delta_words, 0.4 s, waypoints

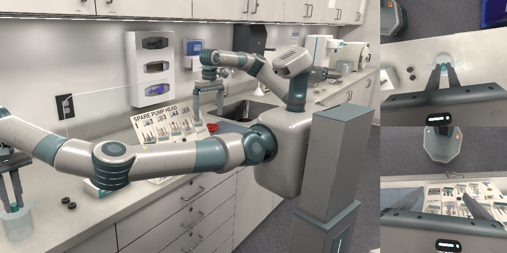R 85 380 1219, 0 100 0, -79 0 -61, 128. L -512 491 688, 0 100 0, -65 0 -76, 21. Base. Camera 615, 0 34 94, 100 0 0

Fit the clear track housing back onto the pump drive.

R right 1 tipaway 0 L right 20 up 80 away 30 cw 1 close 10 B500500500
